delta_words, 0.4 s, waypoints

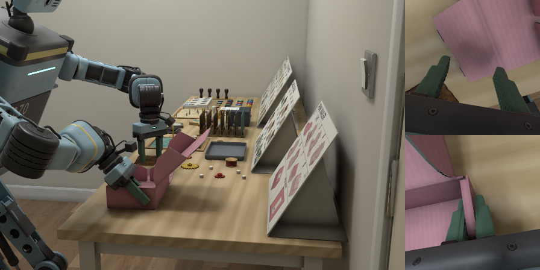R -155 500 1288, 68 73 -8, -11 0 -99, 9. L -173 477 1610, 0 100 0, -71 0 -70, 60. Base. Camera 533, 0 24 97, 100 0 0

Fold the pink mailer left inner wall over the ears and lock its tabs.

R left 1 down 5 tipaway 0 close 9 L right 13 down 14 away 33 cw 36 B500500500
